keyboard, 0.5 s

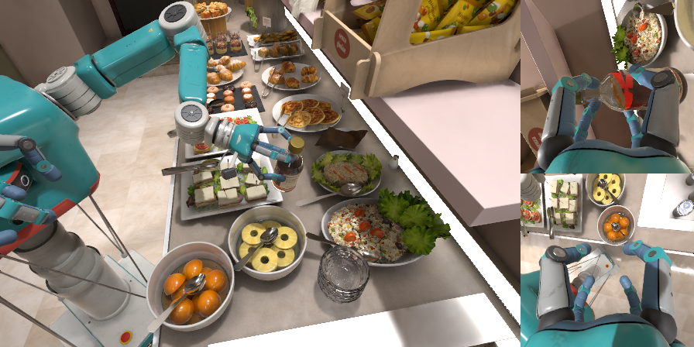R -273 226 194, 30 91 27, -46 39 -80, 62, tips 0 -38 123, 38 0 123, 0 38 123, -38 0 123. L 39 389 438, 93 32 -18, -37 78 -50, 55, tips 0 47 123, 23 0 121, 0 -22 120, -45 0 123. Camera 619, -4 70 71, 100 5 0

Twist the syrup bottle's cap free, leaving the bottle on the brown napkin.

R> d5 r1 s3 i4 e16 j5 L> a102 r28 s91 i3 e18 l3 x15 middle 0 -1 0
